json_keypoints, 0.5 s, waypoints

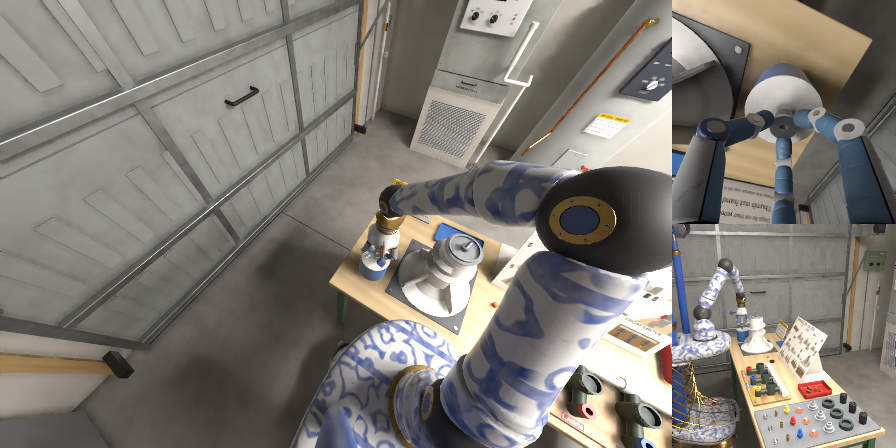R 350 259 845, 0 1 -100, 16 99 1, 24, tips 0 -20 146, 18 10 146, -18 10 146. Base. Camera 1 190 1483, 48 31 -82, 54 -84 0
{"arm": {"points": [350.4, 257.5, 964.9, 346.5, 236.8, 844.7, 353.6, 280.6, 845.1], "thumb": [0.0, -20.3, 146.0], "index": [17.6, 9.6, 146.1], "middle": [-17.6, 10.0, 146.5]}, "base": [0.0, 0.0, 0.000]}

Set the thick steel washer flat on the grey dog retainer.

{"arm": {"points": [381.1, 168.1, 1126.3, 378.7, 153.7, 1006.3, 383.4, 182.8, 1006.4], "thumb": [0.0, -15.9, 144.2], "index": [11.6, 7.1, 143.9], "middle": [-9.9, 5.5, 143.1]}}
